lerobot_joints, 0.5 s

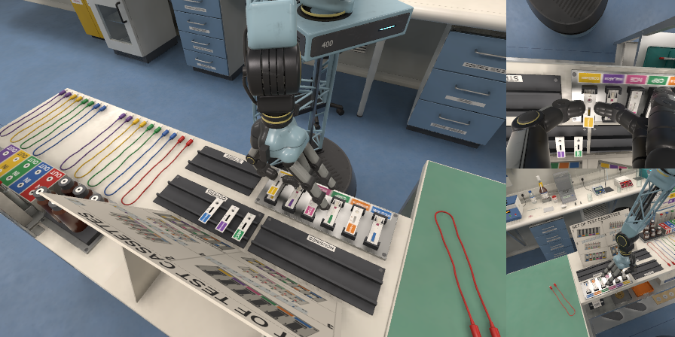R joints 58 33 18 127 -16 22 -65, 448 -338 40, 5 4 -100, 79 60 7, 12, tips 0 -20 158, 30 114 166, 0 15 160, -30 116 164. Torso joints 523. Camera 818 -537 565, -62 22 -75, 40 92 -5
{"j1.pos": 58.2, "j2.pos": 33.2, "j3.pos": 17.8, "j4.pos": 126.5, "j5.pos": -16.5, "j6.pos": 21.5, "j7.pos": -65.2, "grip.pos": 8, "thumb_x.pos": 0.0, "thumb_y.pos": -20.5, "thumb_z.pos": 158.0, "index_x.pos": 30.3, "index_y.pos": 113.6, "index_z.pos": 166.2, "middle_x.pos": 0.0, "middle_y.pos": 15.3, "middle_z.pos": 159.9, "ring_x.pos": -30.3, "ring_y.pos": 115.5, "ring_z.pos": 163.9, "t1.pos": 523.2}

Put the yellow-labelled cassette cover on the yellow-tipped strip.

{"j1.pos": 57.9, "j2.pos": 34.3, "j3.pos": 17.3, "j4.pos": 126.4, "j5.pos": -16.8, "j6.pos": 20.6, "j7.pos": -65.0, "grip.pos": 6, "thumb_x.pos": 0.0, "thumb_y.pos": -18.9, "thumb_z.pos": 157.4, "index_x.pos": 30.3, "index_y.pos": 120.0, "index_z.pos": 161.0, "middle_x.pos": 0.0, "middle_y.pos": 13.5, "middle_z.pos": 159.3, "ring_x.pos": -30.3, "ring_y.pos": 115.6, "ring_z.pos": 163.8, "t1.pos": 523.2}
